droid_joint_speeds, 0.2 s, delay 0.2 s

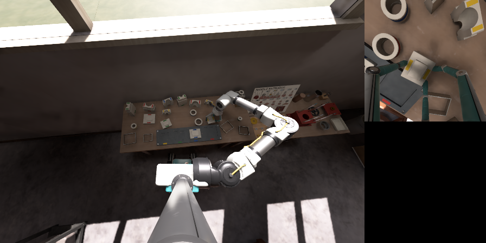R joints 97 60 -115 103 -92 70 -63, 469 -278 44, 0 0 -100, 26 -97 0, 64, tips 0 -61 199, 23 14 200, -23 14 200. Torso joints 403. Base. Camera 45 -10 1062, 36 1 -93, 1 -100 -1

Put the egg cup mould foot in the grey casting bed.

[0.08, -0.34, 0.02, 0.29, 0.05, -0.02, -0.11, 0.72, 0.000, 0.000, 0.000, 0.000, 0.000, 0.000, 0.000, 0.000, 0.000, -0.007, 0.000, 0.000, 0.00]
